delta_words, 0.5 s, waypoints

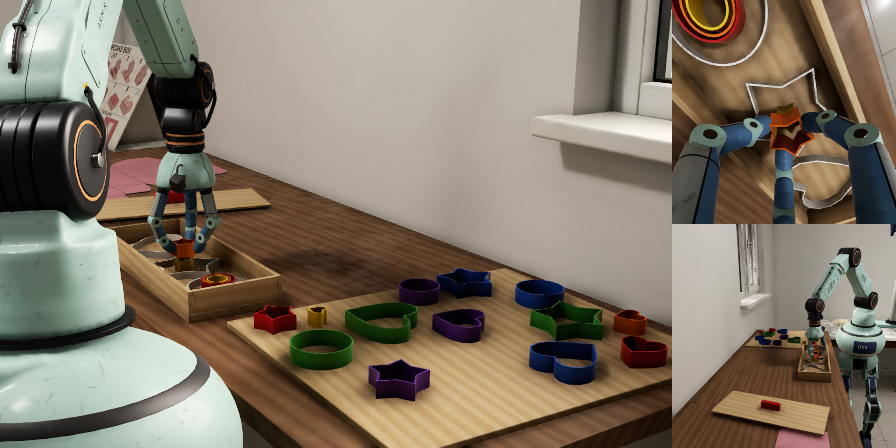R -236 423 1446, -2 100 -2, -87 -1 49, 29, tips 0 -21 146, 22 13 147, -18 10 146. Base. Camera 1325, 0 26 97, 100 0 0

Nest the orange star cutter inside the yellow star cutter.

R down 16 near 1 cw 1 close 15t500503499i493495498m503500499 B500500500
